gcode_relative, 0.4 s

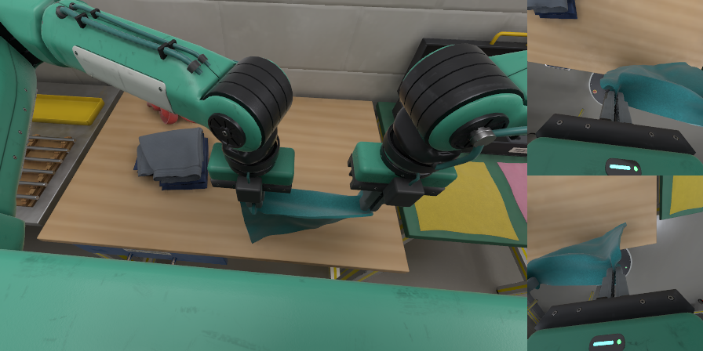R 319 -150 1078, 0 0 -100, -1 -100 0, 4. L 318 38 1059, 1 0 -100, -1 -100 0, 5. Base. Head 5 57. Camera 125 5 1439, 54 5 -84, 9 -100 0

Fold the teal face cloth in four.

T1 G91 G1 X3.4 Y-0.8 Z-7.2 A-0.5 B0.0 C0.4 S0.0
T2 G91 G1 X4.3 Y-0.3 Z-3.1 A0.0 B0.1 C0.3 S0.0
